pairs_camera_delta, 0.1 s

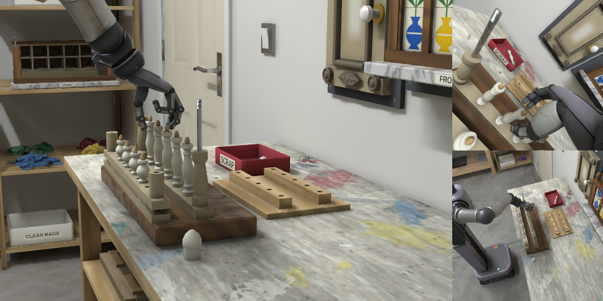R -133 -51 1359, 2 98 19, 94 -9 33, 39, tips 13 13 104, 20 64 105, 5 65 105, -8 34 56. Base. Camera 364, 0 -98 -20

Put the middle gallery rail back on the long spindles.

position x=-6 y=-27 z=-15 rotation rx=-1.0 ry=+0.1 rz=-0.4 thumb thumb_x=+0 thumb_y=+0 thumb_z=+0 index index_x=+0 index_y=+0 index_z=+0 middle middle_x=+0 middle_y=+0 middle_z=+0 ring ring_x=+0 ring_y=+0 ring_z=+0 | base forward=+0 left=+0 turn_left=+0.0
